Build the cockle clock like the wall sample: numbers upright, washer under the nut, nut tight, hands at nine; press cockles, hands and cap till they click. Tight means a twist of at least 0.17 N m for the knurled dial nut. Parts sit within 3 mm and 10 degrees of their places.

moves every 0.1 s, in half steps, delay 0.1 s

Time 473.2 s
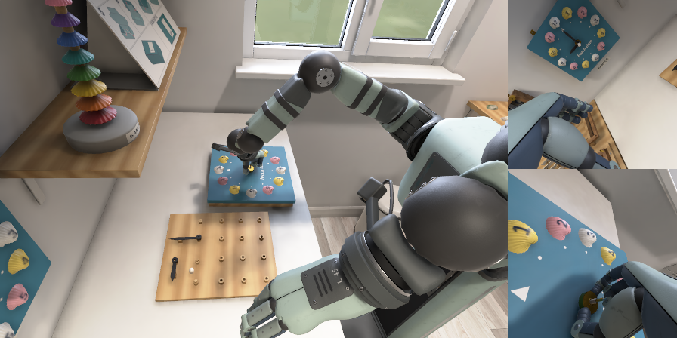C542 R509658426501600495567503574010t514523591i514555592m505538553r492536547e540564403 L517582282501600500598499520081t513510603i518411604m503411605r489410602e603534259

R501498497499592496500
R501498497499552498500
R502498499500518500500
hold
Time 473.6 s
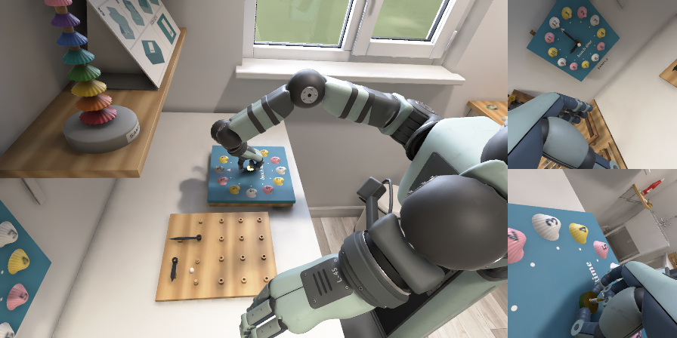C542 R508658425501600495596501529010t514523591i514555592m505538553r492536547e537571406 L517582282501600500598499520081t513510603i518411604m503411605r489410602e603534259

hold
R502498499500490500500t500506497i501493497
R502498499498480501500t500501499i500498499
R503498501499468503500t500499500i500501500
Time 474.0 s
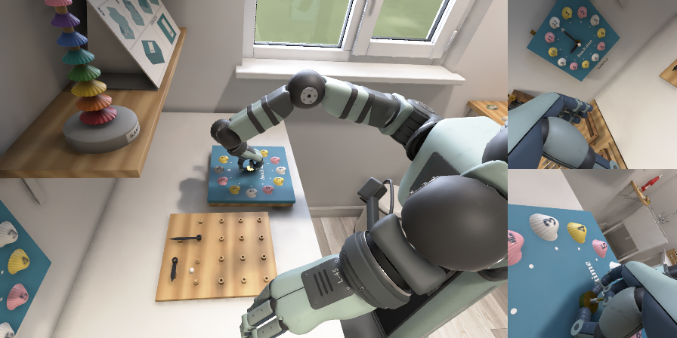C542 R508658425501600495594500533010t515523591i514555592m505538553r492536547e538571405 L517582282501600500598499520081t513510603i518411604m503411605r489410602e603534259

R503498501499454504500
R504498501501430504500t499499500i500501500
R504498501501408504500t499498500i500501500
R503496503500396506500t499496500i500503500
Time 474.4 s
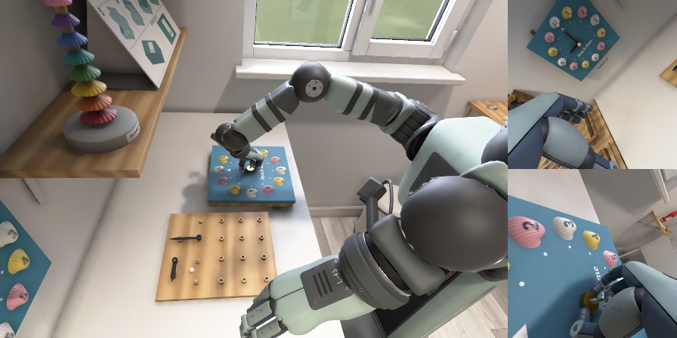C542 R508658426501600495573503568013t515522591i514557592m505538553r492536547e540562403 L517582282501600500598499520081t513510603i518411604m503411605r489410602e603534259

R503496503500396506500
R503498503500396506500t500498500m500500502r500499502
R501500504500396506500t500501500m500500505r500499504
R499500503500396506500m500499506r500498505
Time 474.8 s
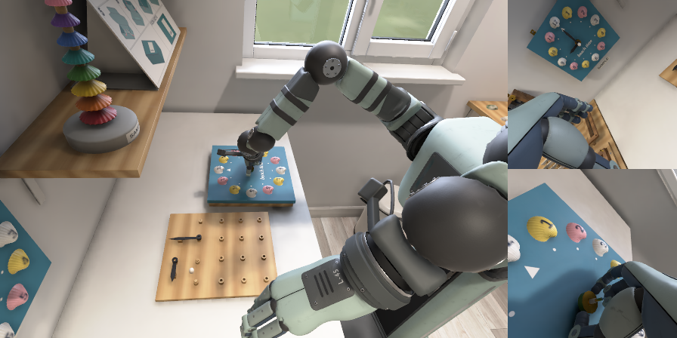C542 R509657426501600495505505600017t514518591i514559592m505537554r492535548e547550403 L518582281501600500598499520081t513510603i518411604m503411605r489410602e603534259

R499498503500396506500m500499506r500499505
R501498502499396504500r500499504
R500498500499396504500m500500503r500500503
R500500500498404507500
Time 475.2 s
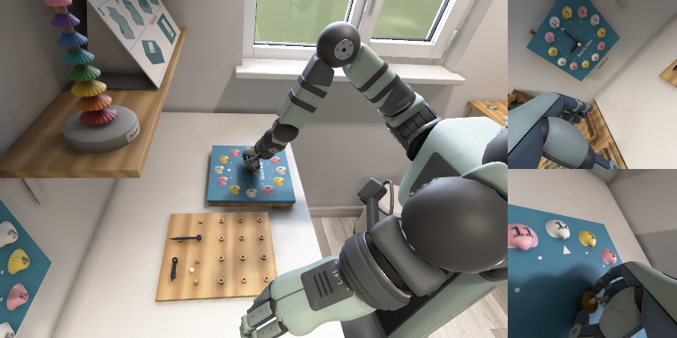C542 R509657426502600495427505568016t514520591i514559592m505536561r492534554e552543412 L517582281501600500598499520081t513510603i518411604m503411605r489410602e603534259

R499500503498410507500r500500501e526494582
R499498503499410504500
R500496500499408504500
R499498498500406506500
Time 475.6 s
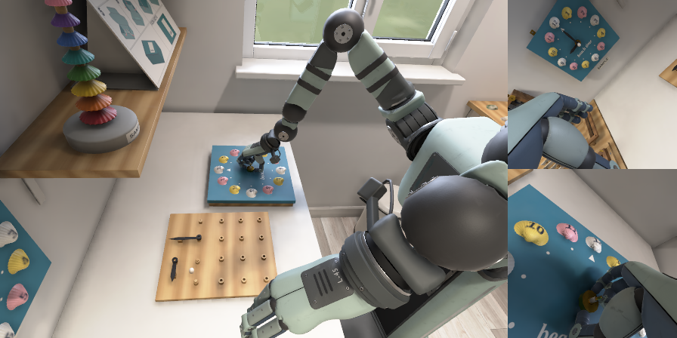C542 R508657426502600495402503518015t514520591i514559592m505537562r492534555e558543431 L517582282501600500598499520081t513510603i518411604m503411605r489410602e603534259

R499498498500400506500
R499498498500396506500
R499498498498394507500
R501498497498394507500
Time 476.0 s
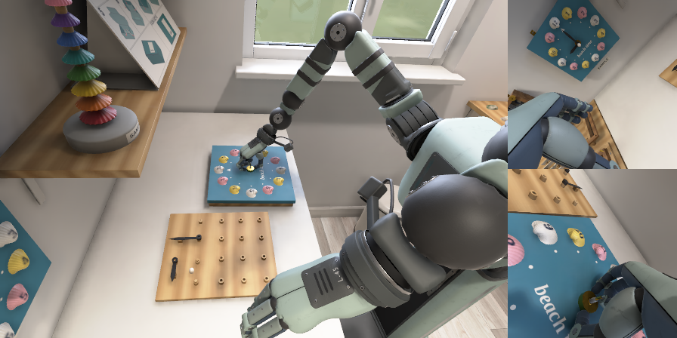C542 R508658426501600495414499449015t514520591i514559592m505537562r492534555e560550442 L517582282501600500598499520081t513510603i518411604m503411605r489410602e603534259

R503498497500394506500
R503498497499394504500
R503498497499394504500
R503498497499396504500
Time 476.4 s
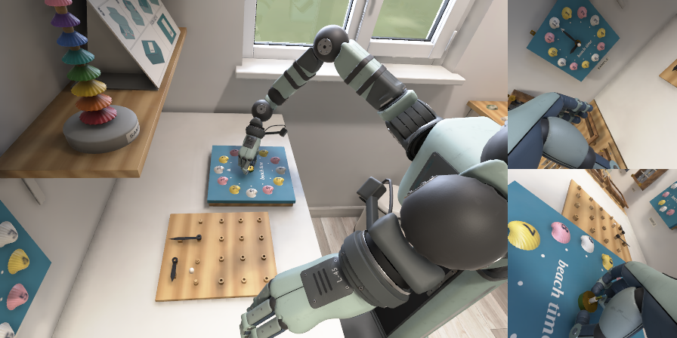C542 R508657426501600495475495403015t514520591i514559592m505537562r492534555e553561442 L517582282501600500598499520081t513510603i518411604m503411605r489410602e603534259

R505498496499396504500
R506500498499412504500
R504498499501452502500
hold
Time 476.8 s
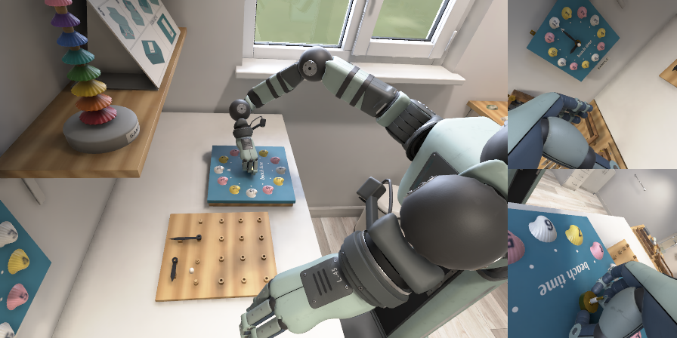C542 R508658426501600495541495409015t514520591i514559592m505537562r492534555e547571439 L517582282501600500598499520081t513510603i518411604m503411605r489410602e603534259

R504498499500498500500
R504498499500500500500
hold
R501498497500504500500t500503500i500497500
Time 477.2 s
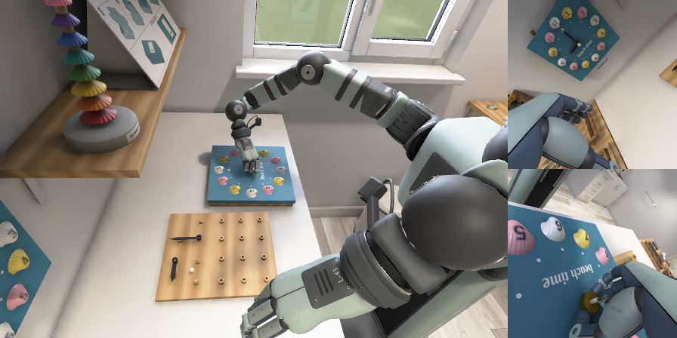C542 R508657426501600495543495410015t514520591i514559592m505537562r492534555e547571439 L518582282501600500598499520081t513510603i518411604m503411605r489410602e603534259

R503500497500508500500t500505500i500495500
R506500498500512500500i500495500
R504498499500514500500t501502500i501495500
R504498499500518500500t501501498i501497498
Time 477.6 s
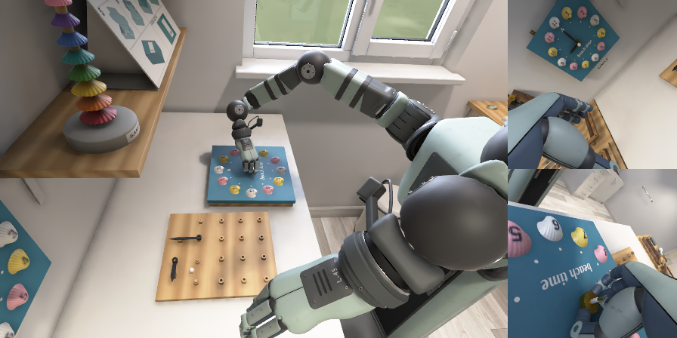C542 R508658425501600495536495407010t514523591i514555592m505537562r492534555e547570439 L517582282501600500598499520081t513510603i518411604m503411605r489410602e603534259

R502498499501528497500t502512494i503487493m500500498r500500499
R502498499501544497500t503522488i504480486m500500497r500500497
R502498499501568497500t504525486i505477484
R504498499501588496500m500500497
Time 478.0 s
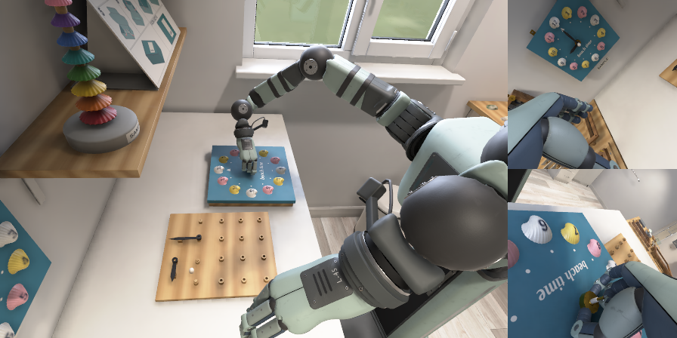C542 R508658425501600495512495401009t514524590i516554591m505537560r492534553e550564441 L517582282501600500598499520081t513510603i518411604m503411605r489410602e603534259

R504496501501598496500t503525485i505476483r500500498
R504496501501598496500m500500497r500500498e537448511
R502496499501598496500r500500498
R502496499503598495500
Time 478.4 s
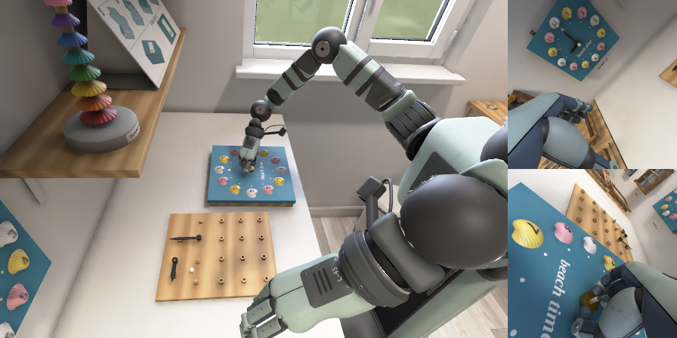C542 R508658426501600494437496422008t515525591i515554591m505537556r492534551e558553443 L517582282501600500598499520081t513510603i518411604m503411605r489410602e603534259

R502496499502598493500m500500498r500500498
R504498499502598493500
R504498499503598495500
R504498499501596496500t503525483m500501498r500501499
